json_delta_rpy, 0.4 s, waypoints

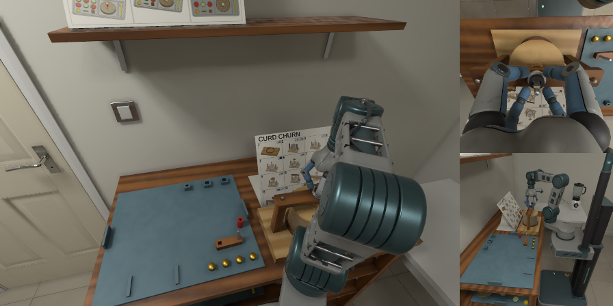R 381 -234 228, 0 0 -100, 73 69 0, 43, tips 0 -31 158, 30 0 157, 0 31 157, -30 0 157. Base. Head -13 38. Camera 24 143 708, 77 -18 -62, -23 -97 0

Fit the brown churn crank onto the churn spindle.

{"arm": {"position": {"x": 0.1, "y": -0.1, "z": 18.8}, "grip": 0.39, "thumb": {"thumb_x": 0.0, "thumb_y": -10.0, "thumb_z": 0.0}, "index": {"index_x": 10.0, "index_y": 0.0, "index_z": 0.0}, "middle": {"middle_x": 0.0, "middle_y": 10.0, "middle_z": 0.0}, "ring": {"ring_x": -10.0, "ring_y": 0.0, "ring_z": 0.0}}, "base": {"forward": 0.2, "left": 0.0, "turn_left": 0.0}, "head": {"pan": 0.2, "tilt": -0.1}}
